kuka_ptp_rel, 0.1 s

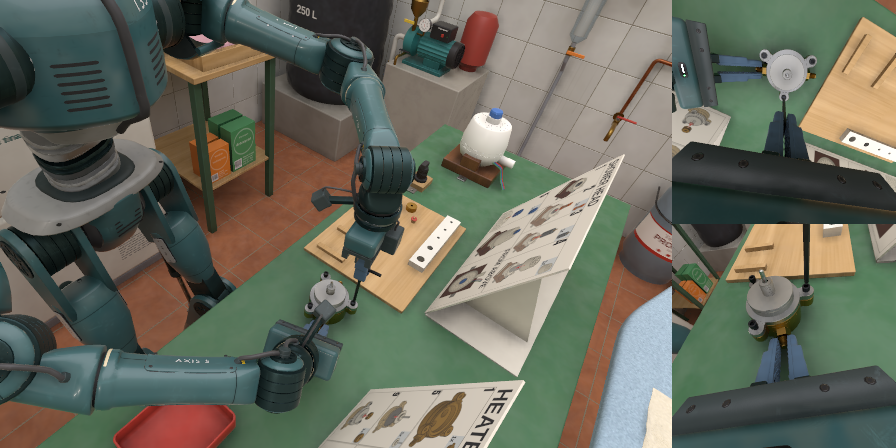R joints 49 23 -67 63 -71 59 -83, 495 -10 18, -11 79 -60, 99 13 0, 11. L joints 79 17 -86 74 -101 88 -122, 531 59 136, 1 0 -100, -1 100 0, 4. Torso joints 454. Base. Camera 639 -383 652, -26 68 -68, 88 46 12

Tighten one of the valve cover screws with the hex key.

R: PTP_REL {A1 0.00, A2 -0.02, A3 0.01, A4 -0.06, A5 0.02, A6 0.03, A7 -0.04}
R: GRIP(0.0)
L: PTP_REL {A1 -0.26, A2 -0.19, A3 0.45, A4 0.06, A5 -0.53, A6 0.52, A7 12.92}
L: GRIP(0.0)
